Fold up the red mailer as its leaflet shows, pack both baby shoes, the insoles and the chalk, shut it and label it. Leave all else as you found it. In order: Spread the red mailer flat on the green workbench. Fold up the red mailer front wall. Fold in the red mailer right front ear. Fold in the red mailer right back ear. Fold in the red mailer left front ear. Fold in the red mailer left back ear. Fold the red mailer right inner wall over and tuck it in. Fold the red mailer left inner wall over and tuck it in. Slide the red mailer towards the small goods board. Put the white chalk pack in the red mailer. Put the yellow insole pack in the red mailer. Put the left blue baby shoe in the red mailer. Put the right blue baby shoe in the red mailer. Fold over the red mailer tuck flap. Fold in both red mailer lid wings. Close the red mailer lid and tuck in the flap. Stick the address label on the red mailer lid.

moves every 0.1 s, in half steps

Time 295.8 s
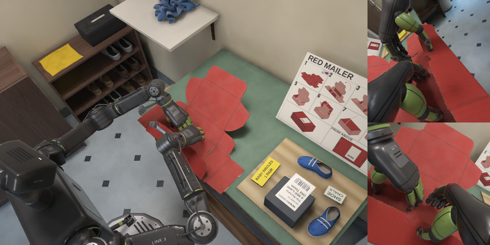C553 R464744411491597521574492567054t516511625i521580625m504580625r488581621l473583609e478716313 L453753430502600500432501573079t516501625i521408626m503406625r488406622l472405607e369729440

Rt499517499 Lt499485500i500506500m501504500
hold
Rt499518498 Lt499486500
Lt499489501i500504501m501503501
Rt499518498 Lt500492501i500503500m500502501
Rt499518498 Lt500494501i500502500m500501501
Rt499519498 Lt499495501i501501500
Rt498519498 Lt499496500i501500500
Lt499497500
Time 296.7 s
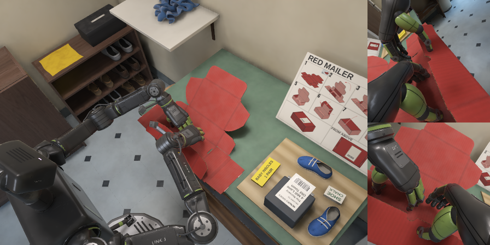C553 R464745411490597521574493567053t515512624i521580625m504580625r488581621l473583609e478716313 L453753430502600500432501573077t516501624i520409625m503408625r488406622l472405607e370729440

Li501499500m501500501
Rt499520498
Lt499498501
Lm500499501
Rt499521498
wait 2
Rt499521497 Lt500497500
R509524505 Lm501499501
hold
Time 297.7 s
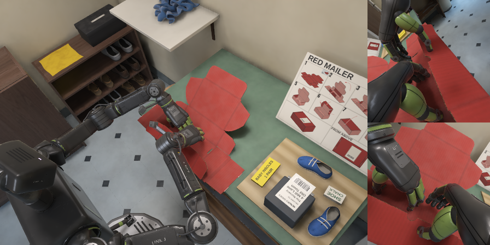C553 R464745411490597521574493567053t515512625i521580625m504580625r488581621l473583609e478716313 L453753430502600500432501573078t516501624i521408625m504408625r488406622l472405607e370729440

hold
Rt499521497
Lt499498500
Rt499522497
hold
hold
hold
Rt499522496
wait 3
Rt498523497
R509520505
R501508499
R494494492e504490490
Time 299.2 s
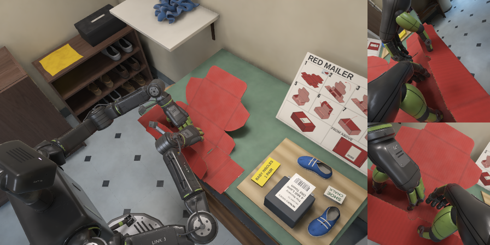C553 R464745410490597521574493567051t515514624i521580625m504580625r488581621l473583609e478716313 L453753430502600500432501573078t516501624i521408625m504408625r488406622l472405607e370729440

R488482486
R481476480t500514497l500499500
R470474473503500497500t501505498
R465470468503500497500t501501500i500498500m500497500r500497500l499497500
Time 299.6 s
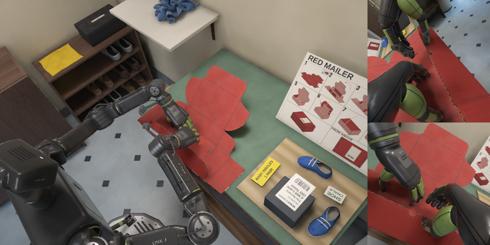C553 R460740406492597522574491567033t514532622i521580625m504580625r488581621l473583609e479713311 L453753430502600500432501573078t517501624i521408625m504408625r488406622l472405607e369729440

R462462465t501497501
R465458468499500499500t501494502m500498500
R479474481t501488502
R493492496t500487502
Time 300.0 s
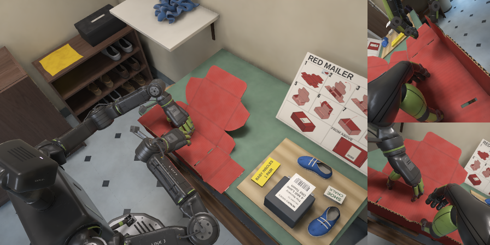C553 R452732399494597523574489566037t515526623i521578626m504578625r488578621l472580609e479709310 L453753430502600500432501573078t517501624i521408625m504408625r488406622l472405607e369729440

R499500501t500490501
hold
hold
R514504458508498510500t501500500i500498500m500499500r500499500l500499500 L497532503
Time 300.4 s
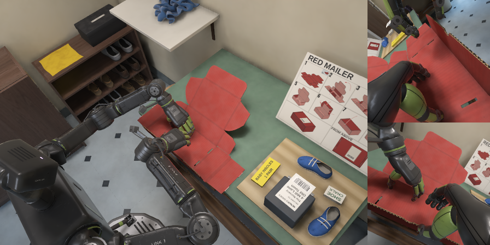C553 R452732399493597522574490566046t515517624i521578626m504578625r488578621l472580609e479709310 L453753430502600500432501573078t517501624i521408625m504408625r488406622l472405607e369729440

R527508417514496521500t500501500i500499500m499500500r500498500l500498500e514528369 L497530503
R535510396515496525500t500506500i500497500m500499500e501526341
R532510399515496525500t500503500i500497500m500497500r500497500l500497500e484516334
R532510402517496523500t501508499i500495500l500498500
